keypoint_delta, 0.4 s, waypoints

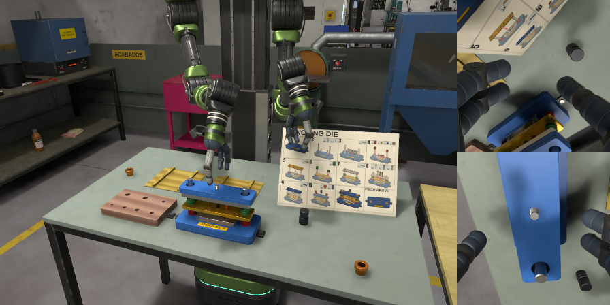R -46 461 910, 0 100 0, 37 0 93, 84, tips 0 -51 146, 12 50 147, -12 50 147. L 218 417 1025, 0 100 0, 37 0 -93, 41, tips 0 29 145, 12 -28 146, -12 -29 147. Base. Camera 1540, -1 40 92, 100 2 0

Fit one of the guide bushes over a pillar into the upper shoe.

R502500500497499496501499505t500500500i500500500m500500500 L502500500t500500500i500500500m500500500 B490559486
